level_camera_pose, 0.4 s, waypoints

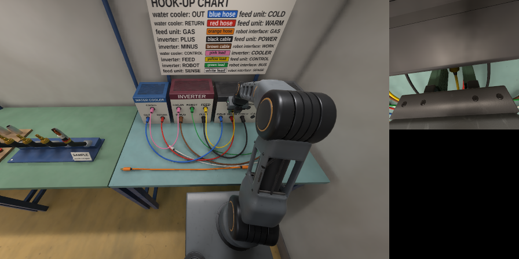R 216 487 562, -1 91 42, 100 0 2, 27. Base. Camera 628, 0 76 65, 100 0 0
R554622391499591542600500502027 B500500500

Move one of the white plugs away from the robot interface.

R554619390500591542600500501030
